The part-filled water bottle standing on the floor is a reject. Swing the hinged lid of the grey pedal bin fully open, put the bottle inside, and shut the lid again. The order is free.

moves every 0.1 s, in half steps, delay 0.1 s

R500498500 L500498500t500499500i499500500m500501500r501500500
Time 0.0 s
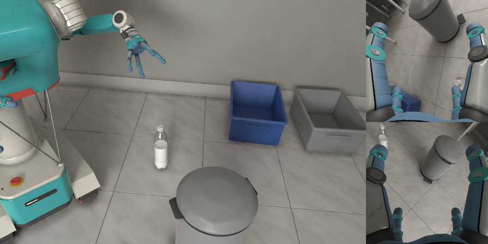C538 R399609388578553533521527406126t500427623i572500623m500572623r428500623e317635345 L472628506549553430420496441126t500573623i573500623m500427623r427500623e376615558

L503508495501500502500t500491500i491500500m500509500r509500500
L506524486501502504500t500488500i488500500m500512500r512500500
L510546472502502506500t500489500i489500500m500511500r511500500
L514568458503502510500t500492500i489500500m500511500r511500500
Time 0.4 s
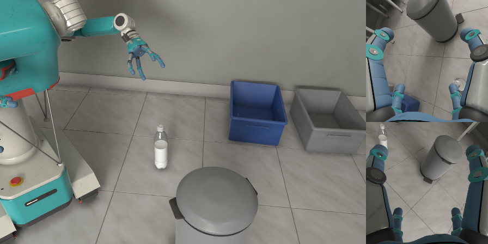C538 R399609388578553533521527406126t500427623i572500623m500572623r428500623e317635345 L473632503547554430419494441112t500563623i563500624m500437624r437500624e378616558

L518578449505504511500t500494500i489500500m500511500r511500500
L517582440507506510500t500495500i489500500m500511500r511500500
L515576433509506508500t500495500i489500500m500511500r511500500e549556477
L513572425508506506500t500494500i489500500m500511500r511500500
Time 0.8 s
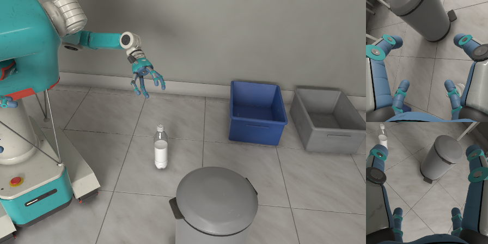C538 R399609388578553533521527406126t500427623i572500623m500572623r428500623e317635345 L477650492541560431418491444092t500555624i550500623m500450623r450500623e387625556

L512566421510508505500t500492500i489500500m500511500r511500500
L510562415511508503500t500491500i495500500m500505500r505500500
L506554410513510500500t500491500i495500500m500505500r505500500
L505548407514510498500t500491500i496500500m500504500r504500500
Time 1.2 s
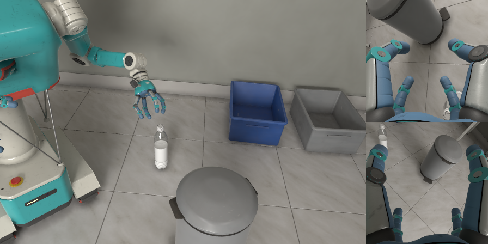C538 R399609388578553533521527406126t500427623i572500623m500572623r428500623e317635345 L479665474535566434415492448072t500545624i540500624m500460624r460500624e398638548

L506538404515510495500t500497499i492500498m500508498r508500498
L505530400515510493500t500485496i475500492m500525492r525500492
L502520397515510487500t500495499i494500499m500506499r506500499
L502512395516510483500t500500501i506500502m500494502r494500502
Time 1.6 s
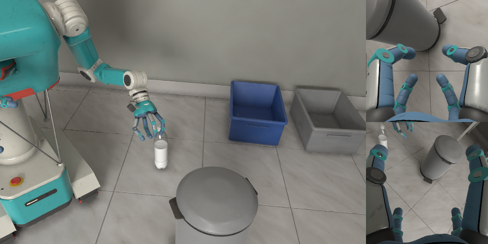C538 R399609388578553533521527406126t500427623i572500623m500572623r428500623e317635345 L480674452533572439411502454045t500534622i525500620m500475620r475500620e409649535

L501500393515510481500t500505502
L502488395514508477500
L500476396510506472500
L498466398510506470500i502500500
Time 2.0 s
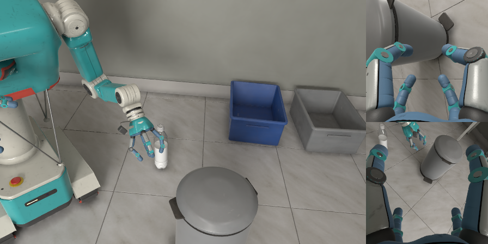C538 R399609388578553533521527406126t500427623i572500623m500572623r428500623e317635345 L480675432539573444410518461058t500537623i535500623m500465623r465500623e416657516

L496456403509506466500
L495446407505504463500
L494444412503502461500
L494444412500502460500
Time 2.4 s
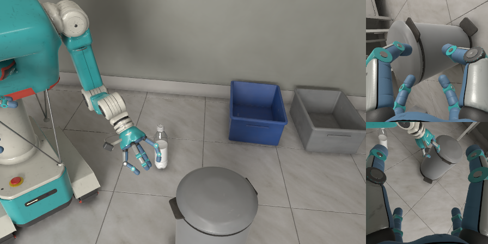C538 R399609388578553533521527406126t500427623i572500623m500572623r428500623e317635345 L480665408556563446417545467059t500537623i537500623m500464623r464500623e420660497

L500480425498502467500
L512534444498500480500e503498476
L519560465499500490500
L515552481
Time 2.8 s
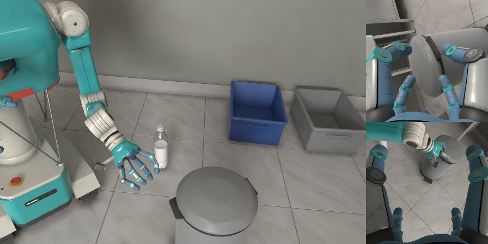C538 R399609388578553533521527406126t500427623i572500623m500572623r428500623e317635345 L481666393567551446428561467059t500537623i537500623m500464623r464500623e420660486

L508530493
L504510499
L501500502
hold
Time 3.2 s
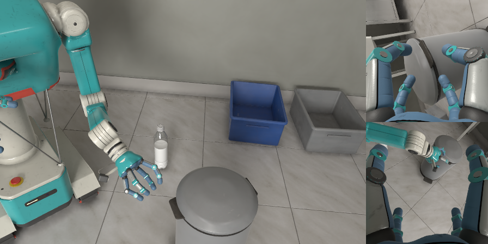C538 R399609388578553533521527406126t500427623i572500623m500572623r428500623e317635345 L483672392567550446428561467059t500537623i537500623m500464623r464500623e420660486

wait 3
L499494502
hold
hold
L501498498
L509508489
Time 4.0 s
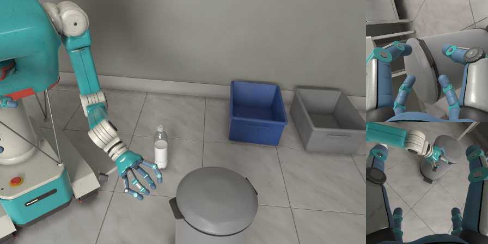C538 R399609388578553533521527406126t500427623i572500623m500572623r428500623e317635345 L483671392567550446428561467059t500537623i537500623m500464623r464500623e420660486

L519520480500498500500
L529530470
L534534467500498500500
L536526473
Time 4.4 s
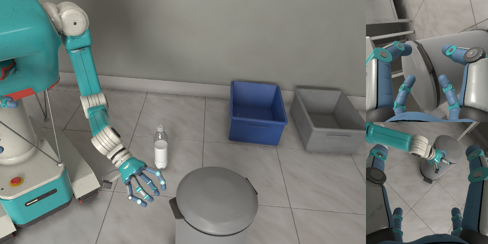C538 R399609388578553533521527406126t500427623i572500623m500572623r428500623e317635345 L487676388568550446428561467059t500537623i537500623m500464623r464500623e422660482

L535514479
L535504483e530492482
L531498486e529492487
L523484493496500501500e523494493
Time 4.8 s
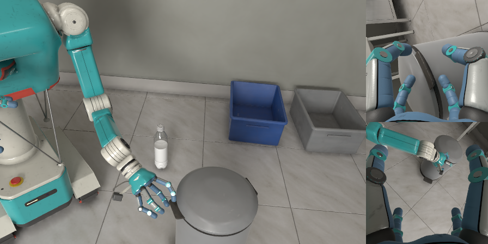C538 R399609388578553533521527406126t500427623i572500623m500572623r428500623e317635345 L495680383568550447429561466059t500537623i537500623m500464623r464500623e427658476

L516468497493500504500
L510456499489498505500
L509444502485498507500
L510430505480498510500
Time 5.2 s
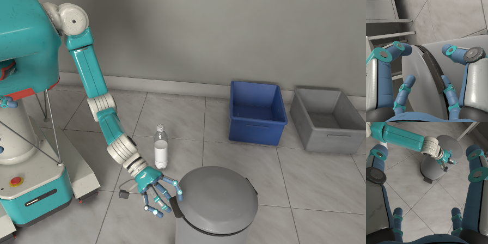C538 R399609388578553533521527406126t500427623i572500623m500572623r428500623e317635345 L499675381567549445427558463059t500537623i537500623m500464623r463500624e431657475

L517414509474496512500
L525404513471494515500r502500499e523494499
L534402515470490518500e527490494
L543402516470488518500r503500499e529486485
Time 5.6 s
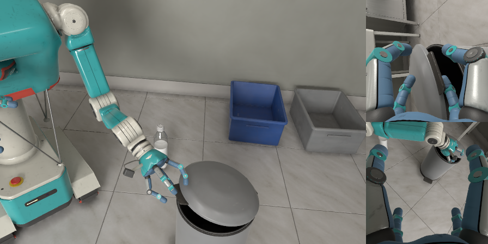C538 R399609388578553533521527406126t500427623i572500623m500572623r428500623e317635345 L502658383565545438424543451059t500537623i537500623m500464623r462500624e434656476

L548404519472486517500e528484477
L554410521474484518500e531482470
L561416523476480518500r504500500e535476464
L568422525477478520500
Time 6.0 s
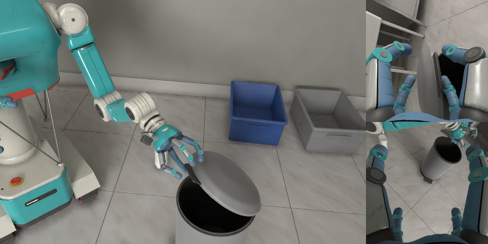C538 R399609388578553533521527406126t500427623i572500623m500572623r428500623e317635345 L512638386565541436425520437059t500537623i537500623m500464623r462500623e441653471

L573428526479478519500
L579434526483476520500
L583440527487476521500
L588446530490474522500
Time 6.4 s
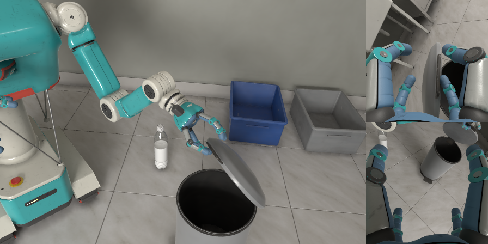C538 R399609388578553533521527406126t500427623i572500623m500572623r428500623e317635345 L528623392570541441436499423059t500537623i537500623m500464623r463500623e449646462

L591454531492474521500e558440470
L595462532494474523500e561432475
L596470534496474522500e560426478
L588478530500478521500
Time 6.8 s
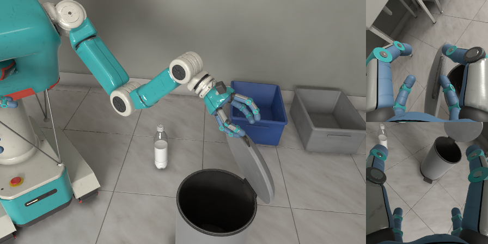C538 R399609388578553533521527406126t500427623i572500623m500572623r428500623e317635345 L548613398572550452453484413059t500537623i537500623m500464623r464500623e462632455

L579486526502482520500
L563490521503486516500
L547494517503488511500
L538498514502490508500r499500500
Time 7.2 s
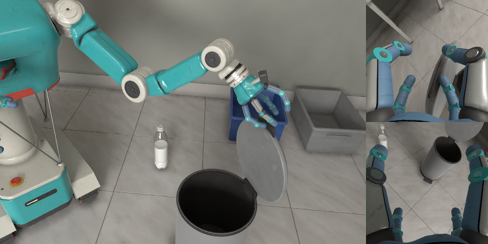C538 R399609388578553533521527406126t500427623i572500623m500572623r428500623e317635345 L565611404570561462469478408059t500537623i537500623m500464623r465500623e472616451

L531498512502494506500
L519496507501498504500
Lr499500500
L501498502
